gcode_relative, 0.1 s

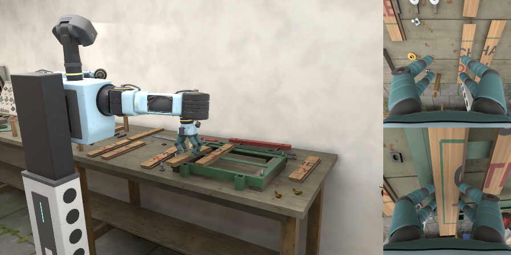R 354 -319 894, -4 -6 -100, -3 -100 7, 40, tips 18 -28 130, 19 29 131, -19 28 131, -19 -28 131. L 432 295 993, 0 0 -100, 0 -100 0, 51, tips 19 33 131, 19 -34 131, -19 -34 131, -19 34 131. Base. Camera -733 -1077 1357, 80 54 -25, 55 -83 -4

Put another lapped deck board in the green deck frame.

T1 G91 G1 X0.1 Y0.0 Z9.0 A0.0 B0.0 C0.0 S25.4
T2 G91 G1 X0.0 Y0.0 Z0.0 A0.0 B0.0 C0.0 S51.4
